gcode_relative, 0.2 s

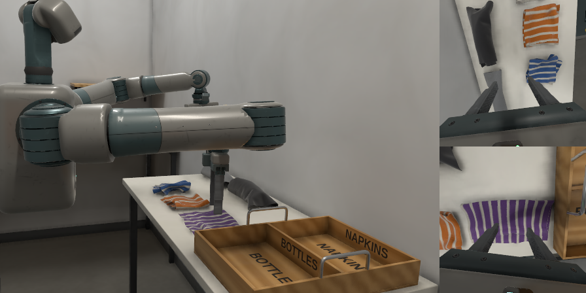R 530 -20 72, -1 0 -100, -25 -97 1, 79. L 654 412 187, 10 -1 -100, -100 0 -10, 85. Base. Camera 49 -1138 445, 39 91 -16, 92 -39 4

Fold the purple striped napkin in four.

T1 G91 G1 X2.1 Y6.2 Z-9.9 A0.2 B-0.2 C4.6 S81.7
T2 G91 G1 X13.2 Y28.5 Z0.2 A0.0 B-1.2 C0.0 S90.2
